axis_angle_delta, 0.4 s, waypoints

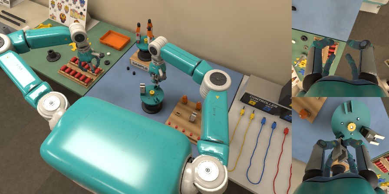R 465 51 186, 0 0 -100, 14 99 0, 18, tips 0 -16 122, 18 0 122, 0 16 122, -18 0 122. L 368 387 224, 0 0 -100, -60 -80 0, 44, tips 0 29 123, 29 0 123, 0 -29 123, -29 0 123. Base. Camera -127 -173 932, 51 25 -82, 42 -91 -2

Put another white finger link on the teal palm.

right position: 0.0 0.1 -0.7; rotation: -0.35 0.65 -0.68 0.7; gripper: 0.3; thumb: 0.0 1.1 -0.5; index: -1.6 0.0 -0.8; middle: -0.1 -1.4 -0.7; ring: 1.5 0.0 -0.7
left position: 0.0 0.0 0.0; gripper: 4.4; thumb: 0.0 0.0 0.0; index: 0.0 0.0 0.0; middle: 0.0 0.0 0.0; ring: 0.0 0.0 0.0
base: 0.0 0.0 0.0
